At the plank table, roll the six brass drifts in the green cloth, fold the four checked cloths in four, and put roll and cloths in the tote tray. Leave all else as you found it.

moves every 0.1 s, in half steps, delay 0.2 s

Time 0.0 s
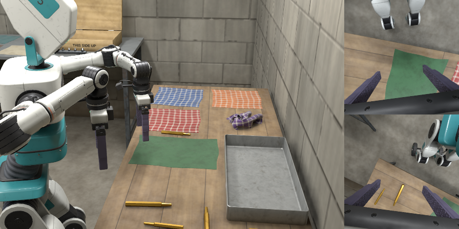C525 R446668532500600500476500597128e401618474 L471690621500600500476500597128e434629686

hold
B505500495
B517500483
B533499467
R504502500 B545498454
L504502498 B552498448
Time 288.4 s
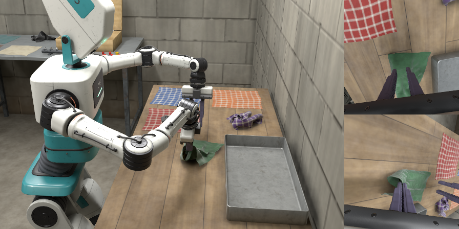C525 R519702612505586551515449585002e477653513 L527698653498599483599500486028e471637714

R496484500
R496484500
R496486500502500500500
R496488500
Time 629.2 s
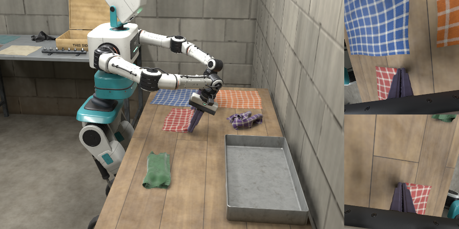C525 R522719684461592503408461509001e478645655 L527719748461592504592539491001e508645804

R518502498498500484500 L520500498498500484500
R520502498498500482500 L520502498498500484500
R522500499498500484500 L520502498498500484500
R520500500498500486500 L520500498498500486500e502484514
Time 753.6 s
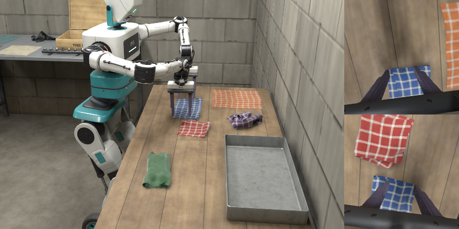C525 R511717726503600500400503509070e472640661 L519717787502600500600498491072e510630860

R478500503 L480500502
hold
hold
L500500500
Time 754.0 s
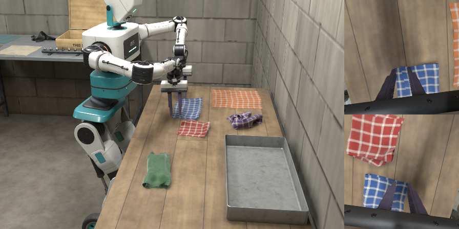C525 R504717726505600500401505509033e470640659 L512717788505600499599495491030e510630861

hold
hold
R500506500 L500508500
R500514500 L500514500
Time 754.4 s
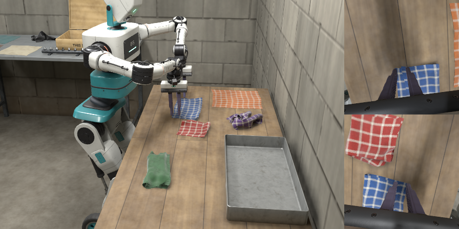C525 R504717726505600500401505509026e470640659 L512717788504600499599496491026e510630861

R500518500 L498518500
R502516500 L500516500
R500510500
L500502500
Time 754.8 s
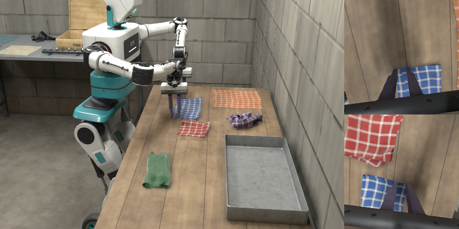C525 R504720726504600499401504509026e470641659 L512720788504600500599496491026e510632861

hold
hold
R496502500500500500490 L498502500500500500490
R494502501500500500490 L494502501500500498490
R492502501500500500490 L492502501500500498490
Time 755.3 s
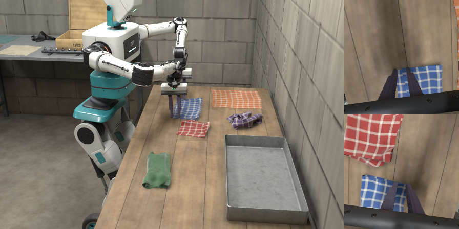C525 R504720726505600500401505509026e470642659 L512720788504600499599496491026e510632860

R492502501 L492502501
L494502501500500500490
R498502500500500500497
hold
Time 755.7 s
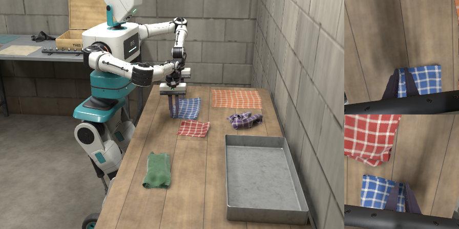C525 R503720726505600500401505509016e470642659 L511720788505600499599495491016e510632861

hold
L500502500
hold
hold
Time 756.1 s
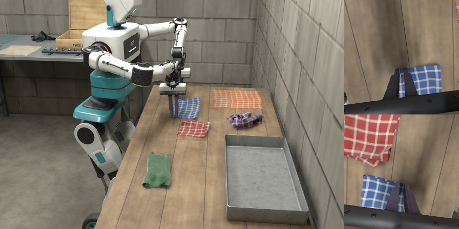C525 R503720726505600500401505510013e469642659 L510720788505600499599495491013e510632861

R500494500 L500494500
R500488500 L500488500
R500490500 L500490500
hold
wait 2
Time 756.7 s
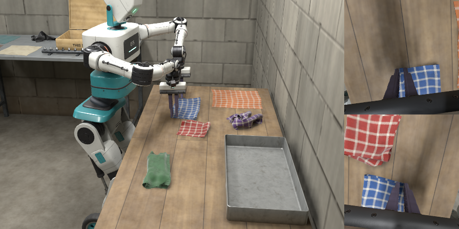C525 R503719726505600500401505509013e469641659 L510719788505600499599495491013e510632861

R500478504500502502523 L510478497500502502524
R499458508500508502500 L517460492500508504500e500474496
R497464510502518502500e504476504 L527466487500518504500
R493480513502528502500 L532480482500528504500
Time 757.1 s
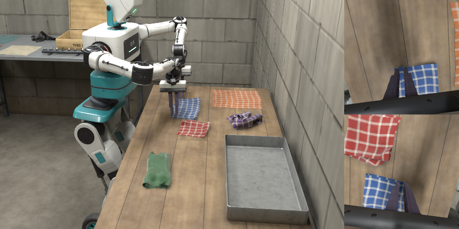C525 R503715727504600500401504511013e470640659 L512715787504600499599496489013e510631861

R491488513502534502500 L538486480498534502500
R490488515504534500500 L540488479498534502500
R490488515504534500500 L540488477498534502500
R490488515502534502500 L542486477498534502500
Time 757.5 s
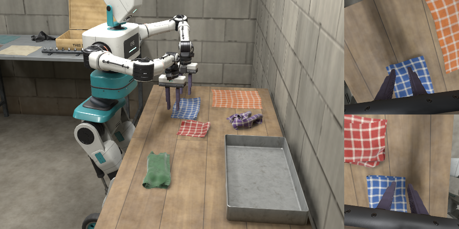C525 R501711730503600501405503532036e471637660 L519711784501600498595498468037e511628858

R488488518502532502500 L542488479498534502500
R488488519502532500500 L540488479498534500500
R490488517504534500500 L540486477498534500500
R492488517504534500500 L540488477498532502500e511496471
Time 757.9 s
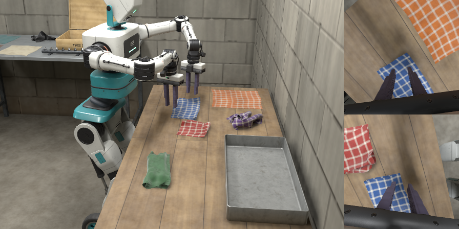C525 R499708734503600502417502555036e472636661 L528708779498600497583500445037e513628853

R494492519502532500500 L533492476498532502500e510494469
R498496520502532500500 L525494475498534500500
R501498522504534500500 L515498474500534500500
R503500524504534498500 L507504475500534500500
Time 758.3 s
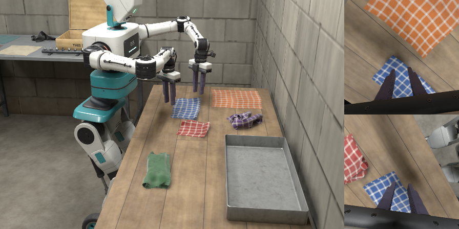C525 R497706738505600503433501575036e473636663 L536705773496600497567500425037e515627847

R507504527502532496500 L499506474500532498500
R509508527502532496500 L497508474500532498500
R509510527502532496500e515498528 L495508472500532500500
R511510527502534496500 L493508471500534500500
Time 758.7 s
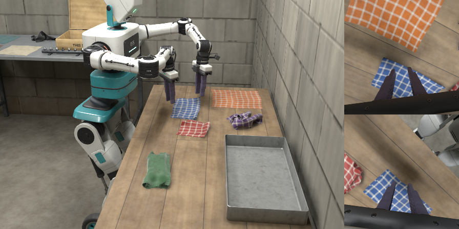C525 R498706742507600503452501588036e476636667 L537706768495600498548500412037e517628840

R513508529502534496500 L495508470498534500500
R511508529502534496500 L495508472498532500500
R511508529502532496500 L495510472500532500500e503498471
R511508527501532494500 L493510473500534498500e503498471
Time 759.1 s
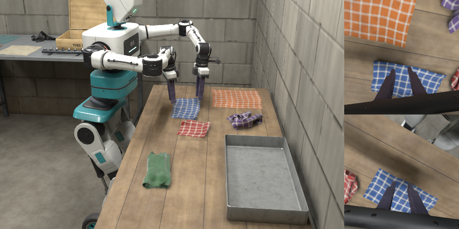C525 R501708749511599502476501597036e479636674 L536708762495600499524500403037e518630834

R511508525501532494500 L493508473500532498500
R509508525502530496500 L495506474500528500500
R506504515502518498500 L498504484500518500500
hold
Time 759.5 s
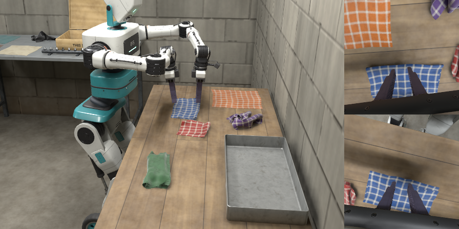C525 R503710755515599499504501600036e482638681 L534710755495600501496500400037e519631827

hold
R500500500
R502502500 L500502500500500500497
R504514500 L498514500
R506526501500500502500 L498526500
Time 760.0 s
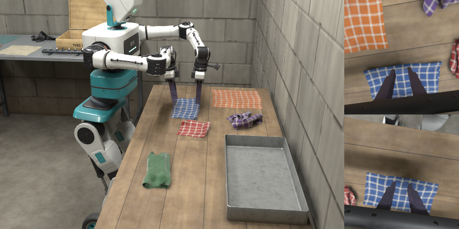C525 R504710757516599499509500600036e483638683 L534710754495600501491500400037e519631825

R508530501 L498530498500500498500
R508528501 L498530498
R508526501 L496528500
R506522501500500502500 L498524500
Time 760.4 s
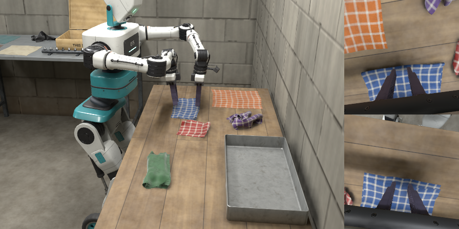C525 R505715757515599499509500600036e483641684 L534715754495600501491500400034e519634825

R504518500 L500518500
R504512500 L500512500500500498500
R502506500
R500504500500500500497
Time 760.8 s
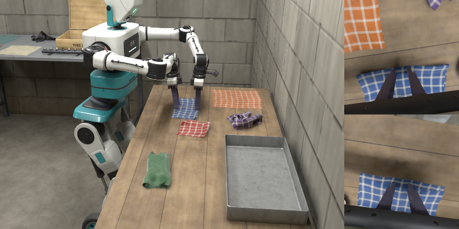C525 R507720757514599499509500600036e483644684 L533720754496600501490500400034e519636825

R500504500500500500508
hold
hold
hold
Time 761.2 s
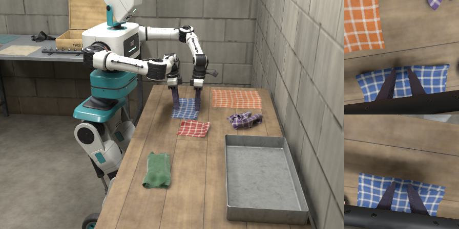C525 R507720757514599499509500600036e483644684 L533720754497600501490500400034e519636825

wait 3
R500504500500500500497 L498504500500500502497
hold
hold
R500504500500500500497 L500504500500500500497
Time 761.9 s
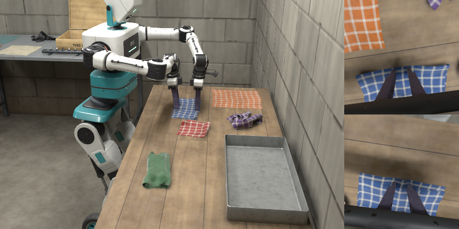C525 R507720757514599499509500600034e483644684 L533720754497600501490500400034e519637825

hold
R500504500500500500497 L500504500500498500497
hold
R500504500500500500497 L500504500500500500497
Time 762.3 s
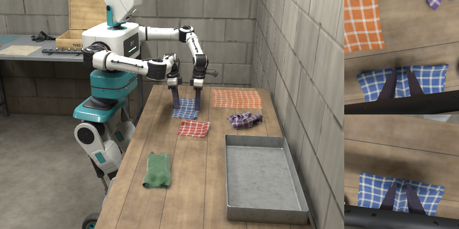C525 R507720757514599499509500600025e483644685 L533720754497600500490500400025e519637825

hold
R500504500500500500497 L500504502500500502497
hold
R500504500500500500497 L500504502500500500497
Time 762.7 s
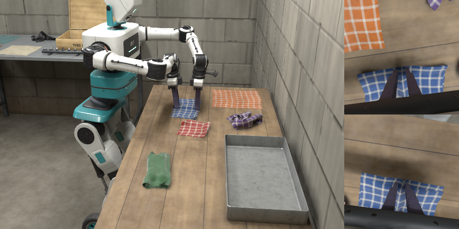C525 R507720757514599499509500600019e483644685 L533720753497600500491500400020e519637825

hold
R500504500500500500497 L500504502500500500497
hold
R500504500500500500497 L500504500500500502497
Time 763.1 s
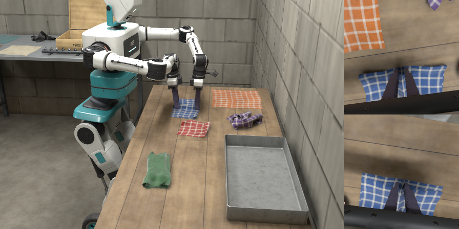C525 R507720757514599499509500600014e483644685 L533720754497600500491500400015e519637825

hold
R500504498500500500497 L500504500500500500497
hold
R500504500500500500497
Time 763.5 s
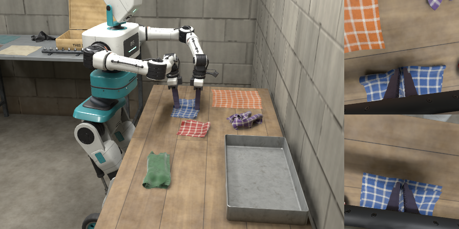C525 R507720757514599499509500600006e483644685 L533720753496600500491500400009e519637825

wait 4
R500504498500500500508
hold
hold
R500504500500500500508
hold
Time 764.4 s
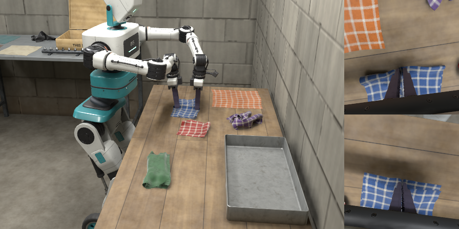C525 R507720757514599499509500600004e483644684 L533720753497600500491500400009e519637825

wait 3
R498502498500500500490 L498502502500500500495
L498502502500500500495
R500502500 L500502500502500500495
hold
hold
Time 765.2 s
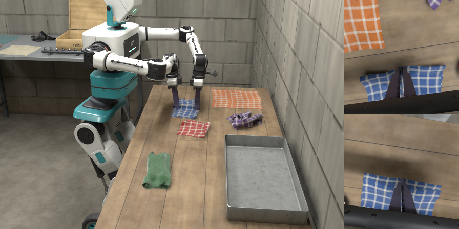C525 R507720757514599499509500600004e483644684 L533720754497600500490500400007e519637825

hold
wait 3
R500492500 L500492502500500502500
R500482500 L500482502
R500472500500502500500e502478500 L502470500500502502500e500482500
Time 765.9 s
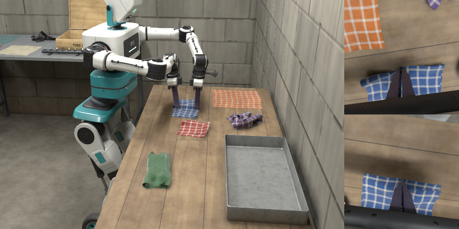C525 R507720757514599499510500600003e483644684 L533720754497600501490500400005e519637825

R500466500500504500500 L502464500e500478498
R500460500 L500460500500502502500e498478504
R498458500500502502500 L500458500500504502500e498476502
R500458500 L500458500500502502500
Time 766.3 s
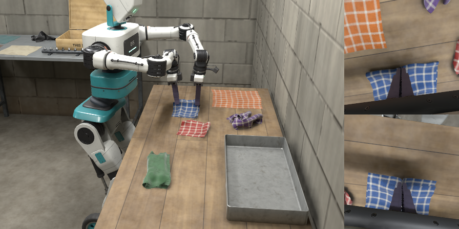C525 R507715757514599499511500599003e483640684 L533715754496600501489500401002e519633825

R500458500 L502456498
R500456500 L500456500500500502500
R500456500 L500456500
R500458500 L500458500
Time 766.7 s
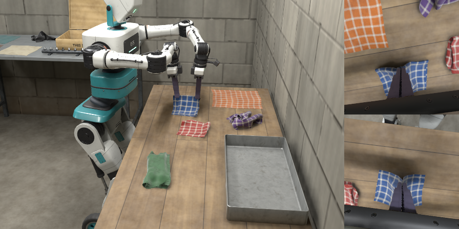C525 R507705757514599499512499599003e483636684 L533705754494600501488500401002e519629825

R498458498498500500500 L500458500500500502500
R498456496498496500500 L500458500500496502500
R495460495500492502500 L496460500500492502500
R495462493500490502500 L496462500500490502500
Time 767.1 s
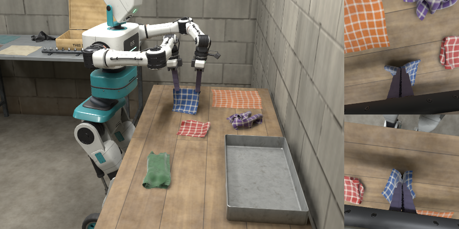C525 R507694757514599498511500599003e483631684 L533694754493600501488500401002e519625826

R495466491500490502500 L496464500500488502500e496478500
R495472493500492502500 L498472502500490502500e496480500
R497478494500492502500 L498478502500494502500
hold
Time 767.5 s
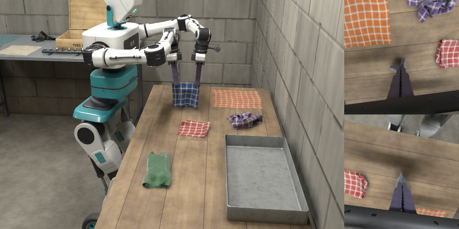C525 R506686755513599500504500600003e482627682 L532686754492600500496500400002e518621826

R500498498 L500496500500498500500
hold
hold
hold
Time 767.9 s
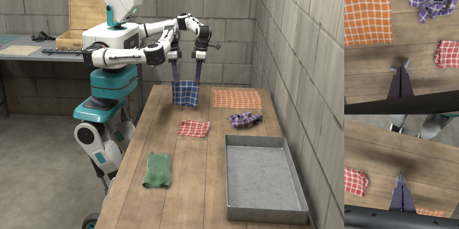C525 R505684754512599500502500600003e482626681 L532684754491600500499500400002e517619826

hold
hold
hold
hold
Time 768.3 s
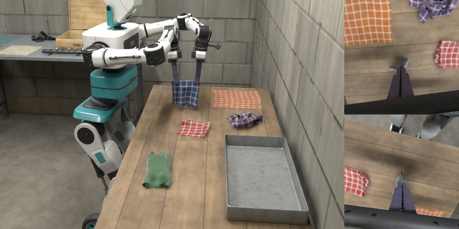C525 R505684754512599500502500600003e482626681 L532684754491600500499500400002e517619826

hold
hold
hold
hold
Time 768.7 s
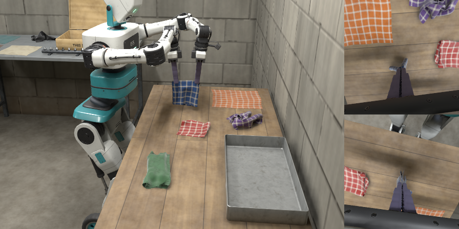C525 R505684754512599500502500600003e482626681 L532684754491600500499500400002e517619826

hold
hold
hold
hold
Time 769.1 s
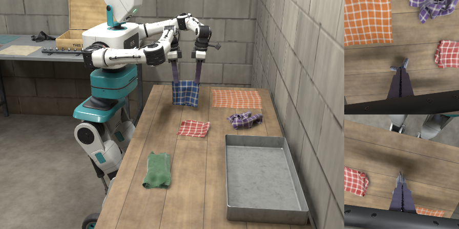C525 R505684754512599500502500600003e482626681 L532684754491600500499500400002e517619826

hold
hold
hold
hold
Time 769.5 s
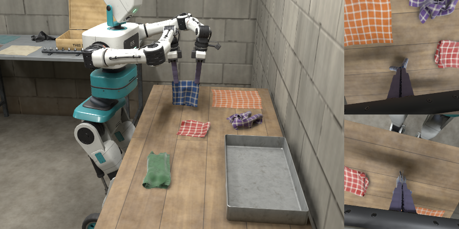C525 R505684754512599500502500600003e482626681 L532684754491600500499500400002e517619826

hold
hold
hold
R493498489500492500500 L491500495500492500500
R487498477500482502500 L481498492500482502500
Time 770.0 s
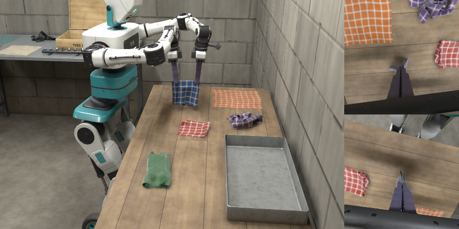C525 R505684754512599500502500600003e482626681 L532684754491600500499500400002e517619826

R480498468502474502500 L474496487502476502500
R477498460502470504500 L470498485502470504500
R477498456500468504500 L464498484500468504500
R475496455500466504500e472502449 L464498484500466504500
